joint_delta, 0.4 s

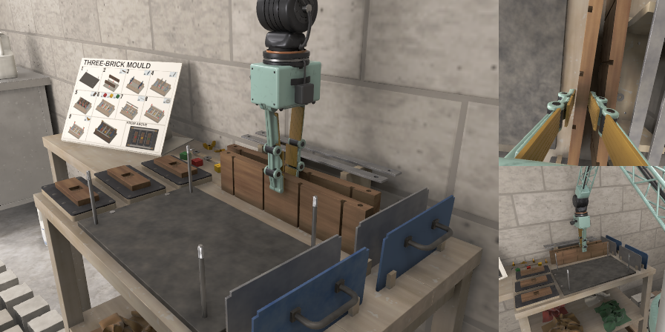R joints 5 44 97 0 39 -88, 839 -69 94, 0 0 -100, 99 -12 0, 31. Torso joints 159. Base. Camera 164 -610 448, 68 65 -35, 69 -73 -2

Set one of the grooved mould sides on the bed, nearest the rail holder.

R500500500500500500484 B500500500
